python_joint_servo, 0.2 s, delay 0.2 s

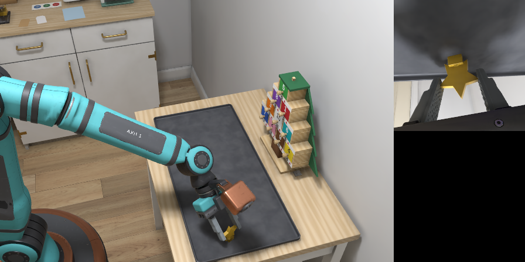R joints 7 3 120 -53 42 89, 692 -202 43, 33 -58 -74, 87 49 0, 48. Camera 487 -849 1050, 13 72 -68, 98 -18 -1
arm.servo_j([0.128, 0.050, 2.095, -0.923, 0.735, 1.554])
arm.gripper.move(0.048)

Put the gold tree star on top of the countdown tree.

arm.servo_j([0.114, 0.034, 2.059, -0.878, 0.755, 1.481])
arm.gripper.move(0.041)
